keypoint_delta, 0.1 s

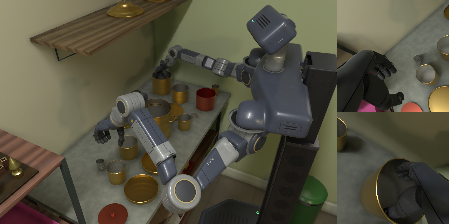R -47 887 1575, 8 99 -7, -79 11 61, 88, tips 12 10 127, 22 113 120, 4 112 127, -14 109 121, -28 76 109. L -209 681 775, 0 100 0, 85 0 -53, 43, tips 15 -18 124, 21 -75 125, 4 -76 125, -12 -76 122, -28 -78 110. Base. Camera 970, -1 58 81, 100 1 0

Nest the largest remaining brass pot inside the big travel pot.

R500484500505499497492499507t505461488i503512494m500513495r495514493l500500500 L500500500504500497496500502t500500500i500500500m500500500r500500500l500500500 B500500500
